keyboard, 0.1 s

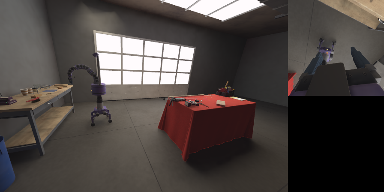R -1708 433 2273, 0 100 1, -79 0 61, 94. Base. Camera 624, 1 28 96, 100 -5 0

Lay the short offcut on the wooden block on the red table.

B 18 -26 -0.5
